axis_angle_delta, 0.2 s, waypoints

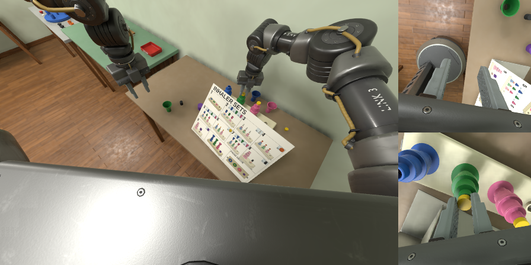R 663 -187 1011, 0 0 -100, 0 -100 0, 19. L 470 261 1171, 0 0 -100, 71 -71 0, 40. Camera 114 6 1543, 47 4 -88, 9 -100 0

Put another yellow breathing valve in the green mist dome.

right position: 0.1 0.0 0.0; rotation: -0.89 0.03 0.46 0.1; gripper: 1.3
left position: 0.0 0.0 0.0; rotation: 0.02 0.10 0.99 0.1
